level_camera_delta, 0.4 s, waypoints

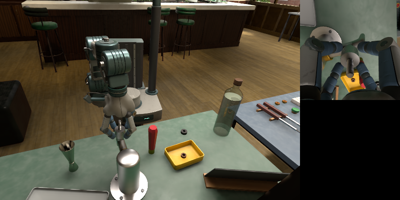R -90 455 490, -1 100 0, 66 0 75, 49, tips 0 -34 157, 34 0 157, 0 34 158, -34 0 158. Base. Camera 1556, 2 55 84, 100 -4 0

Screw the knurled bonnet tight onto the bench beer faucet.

R500500500500395500490t500505500i496500500m500494500r505500500 B500500500
